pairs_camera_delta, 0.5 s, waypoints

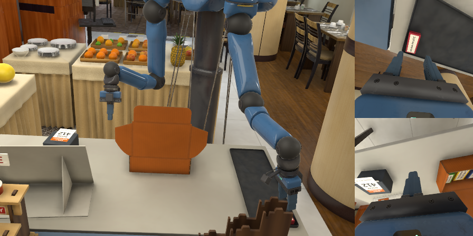R -316 -3 1621, -5 99 10, 100 5 4, 0. L 387 292 1216, 13 88 46, -19 -44 88, 53. Base. Camera 1643, 6 -90 -44

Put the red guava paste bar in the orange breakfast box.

R: position x=-1 y=+0 z=+0 | L: position x=-7 y=+61 z=+20 rotation rx=-0.2 ry=+3.1 rz=+1.5 | base forward=+0 left=+0 turn_left=+0.0
